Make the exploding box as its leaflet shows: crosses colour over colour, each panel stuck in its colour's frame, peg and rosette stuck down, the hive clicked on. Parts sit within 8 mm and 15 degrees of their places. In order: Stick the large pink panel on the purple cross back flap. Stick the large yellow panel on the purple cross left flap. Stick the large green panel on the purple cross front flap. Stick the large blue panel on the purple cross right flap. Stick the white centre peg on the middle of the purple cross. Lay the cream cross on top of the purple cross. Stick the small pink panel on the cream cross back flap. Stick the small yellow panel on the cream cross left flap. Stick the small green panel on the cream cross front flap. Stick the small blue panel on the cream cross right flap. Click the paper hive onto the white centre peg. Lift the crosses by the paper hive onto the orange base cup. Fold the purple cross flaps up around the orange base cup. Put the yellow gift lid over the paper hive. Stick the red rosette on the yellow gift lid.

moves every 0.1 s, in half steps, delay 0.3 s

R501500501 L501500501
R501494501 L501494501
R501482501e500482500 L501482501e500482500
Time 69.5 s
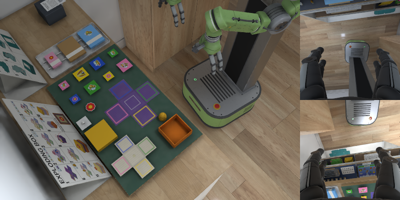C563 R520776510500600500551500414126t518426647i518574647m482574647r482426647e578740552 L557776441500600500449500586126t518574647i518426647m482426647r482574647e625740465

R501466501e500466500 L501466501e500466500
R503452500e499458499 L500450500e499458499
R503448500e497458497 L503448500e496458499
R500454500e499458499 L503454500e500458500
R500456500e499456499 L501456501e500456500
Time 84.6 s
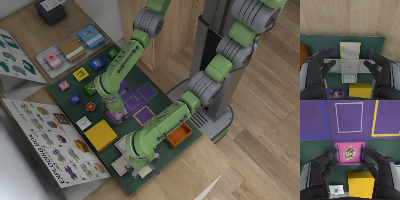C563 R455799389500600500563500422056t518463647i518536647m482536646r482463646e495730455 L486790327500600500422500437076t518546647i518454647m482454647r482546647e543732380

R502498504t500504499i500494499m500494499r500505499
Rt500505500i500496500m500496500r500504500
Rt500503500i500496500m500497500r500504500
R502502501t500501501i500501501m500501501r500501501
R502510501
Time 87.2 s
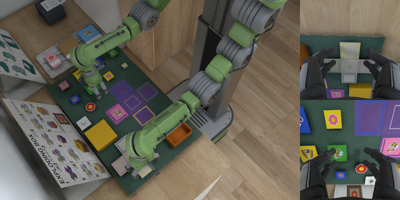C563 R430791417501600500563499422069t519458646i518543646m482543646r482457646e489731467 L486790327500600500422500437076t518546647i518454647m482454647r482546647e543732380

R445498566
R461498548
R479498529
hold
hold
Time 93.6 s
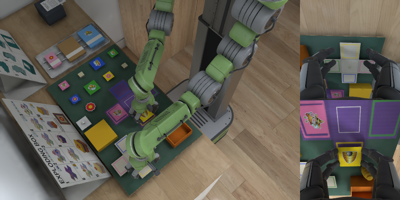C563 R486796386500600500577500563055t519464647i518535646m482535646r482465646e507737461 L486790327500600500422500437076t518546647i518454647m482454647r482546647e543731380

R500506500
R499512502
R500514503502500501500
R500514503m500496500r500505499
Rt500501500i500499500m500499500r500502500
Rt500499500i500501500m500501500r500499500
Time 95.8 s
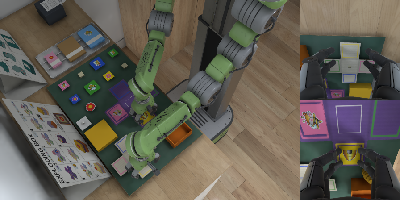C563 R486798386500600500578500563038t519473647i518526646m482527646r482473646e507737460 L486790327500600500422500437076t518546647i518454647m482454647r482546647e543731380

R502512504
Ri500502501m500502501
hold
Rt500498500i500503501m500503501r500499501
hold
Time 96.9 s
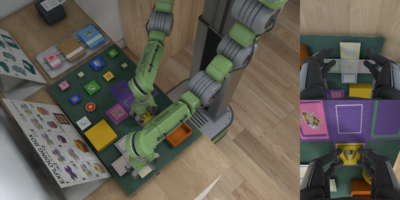C563 R486797386500600500578500562039t519473646i518527647m482527647r482473647e507737460 L486790327500600500422500437076t518546647i518454647m482454647r482546647e543732380

R412488557500566500500m500508500
R409496557500568500500
R407498556500568500500
R407498556502568501500
R410496556502568501500
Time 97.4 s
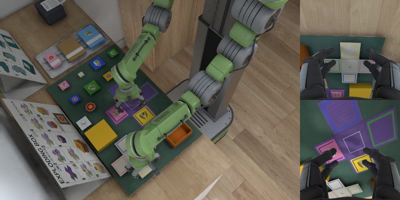C563 R466792398500600500599500516067t519458646i518541647m482542647r482458647e502735466 L486790327500600500422500437076t518546647i518454647m482454647r482546647e543731380

R409496557502568501500
R409496557500568503500
R409496554500566503500
R411496554502564501500
R430496544500552500500
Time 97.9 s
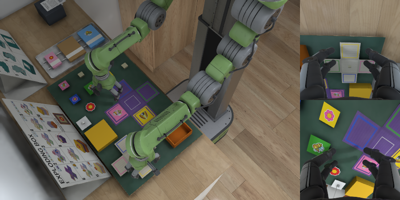C563 R442791412501600500589499454068t519458647i518542647m482542647r482458647e495733468 L486790327500600500422500437076t518546647i518454647m482454647r482546647e543731380

R453498532499538502500
R477498515500520503500
R495498506
hold
hold
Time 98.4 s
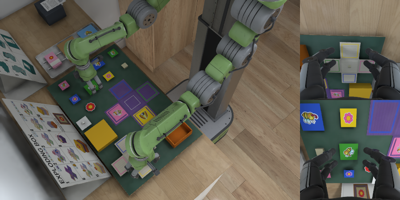C563 R425791422500600499563499422068t519458647i518542647m482542647r482458647e488730468 L486790327500600500422500437076t518546647i518454647m482454647r482546647e543732380

R503514500
R502532501
R502540501
R503536500
R503522500
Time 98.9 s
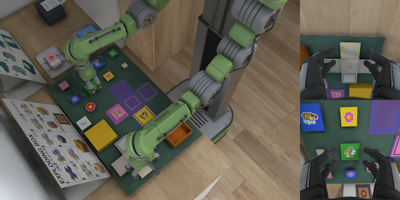C563 R425794422500600500563500422068t519458647i518542647m482542647r482458647e488731468 L486790327500600500422500437076t518546647i518454647m482454647r482546647e543732380

hold
hold
Rt500503500i500497500m500497500r500503500
Rt500505500i500492500m500492500r500508500
Rt500505500i500495500m500495500r500510500
Rt500505500i500495500m500495500r500505500
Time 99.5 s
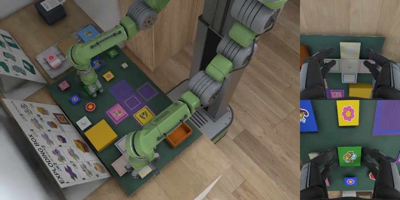C563 R426799422500600500563500422068t519458647i518542647m482542647r482458647e488733468 L486790327500600500422500437076t518546647i518454647m482454647r482546647e543732380

Rt500505500i500495500m500495500r500501500
Rt500501500i500499500m500499500r500501500
Rt500503500i500495499m500495499r500507499
hold
hold
Rt500503499r500506499
hold
hold
R502500501500498500500
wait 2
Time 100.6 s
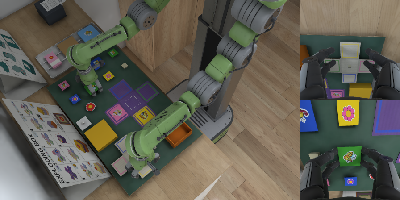C563 R425799422500600500563500422055t519464646i518535647m482535646r482465647e488733468 L486790327500600500422500437076t518546647i518454647m482454647r482546647e543732380

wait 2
R507498498
R509496495
R508492494500500500500
R508486494
R507472498500496500500
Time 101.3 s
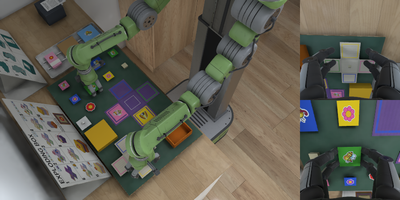C563 R426799422500600500563500423055t519463646i518534646m482534646r482463647e488733468 L486790327500600500422500437076t518546647i518454647m482454647r482546647e543732380

R511462499500488500500
R531468500500458500500
R552480499500428500500
R564492498500412500500
R565496497500410500500
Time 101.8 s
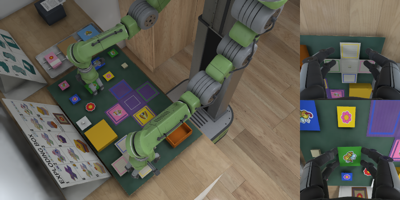C563 R429793420500600500573500432055t519464646i518535646m482535646r482464647e490732469 L486790327500600500423500437076t518546647i518454647m482454647r482546647e543731380

R565500497501408498500
R565500497501408498500
R565500497500408500500
R565500497498408499500
R564500498500408497500
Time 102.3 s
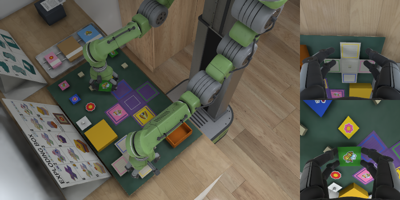C563 R446792419499600500600501508055t519464646i518535646m482535646r482464647e501736474 L486790327500600500422500437076t518546647i518454647m482454647r482546647e543731380

R564500498501410498500
R565500497500410500500
R565500497500408500500
R565498497501408498500
R565500497501408498500
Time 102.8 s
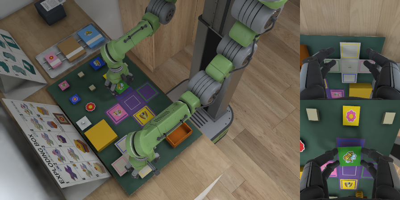C563 R463792418499600500561501579055t519464646i518535646m482535646r482464647e509739480 L486790327500600500422500437076t518546647i518454647m482454647r482546647e543731380

R564500498498408499500
R561500498498412499500
R548500498501430498500
R535500498501450498500
R528500497500462500500
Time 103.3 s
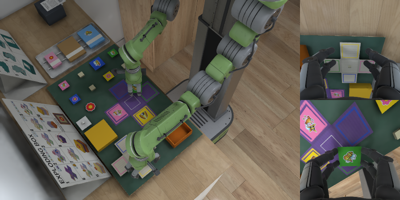C563 R480792417499600500482500598055t519464646i518535646m482535646r482464647e513741486 L486790327500600500422500437076t518546647i518454647m482454647r482546647e543731380

R527502499498464499500
R524504499500466500500
R517506501501478498500
hold
hold
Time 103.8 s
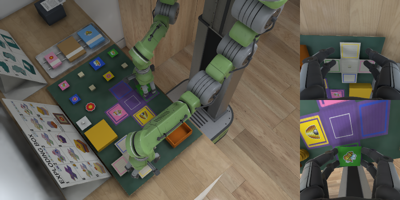C563 R487792416499600499446500584055t519464646i518535646m482535646r482464647e514750486 L486790327500600500422500437076t518546647i518454647m482454647r482546647e543731380

R500502503500500500500
R500500503
hold
hold
hold
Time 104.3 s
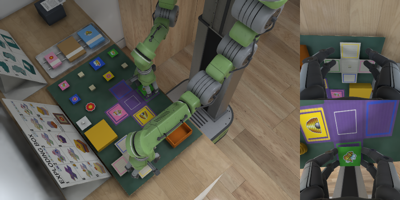C563 R488793416500600500442500582055t519464646i518535646m482535646r482464647e514752486 L486790327500600500422500437076t518546647i518454647m482454647r482546647e543731380

hold
R502500504
hold
hold
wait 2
Re498506496
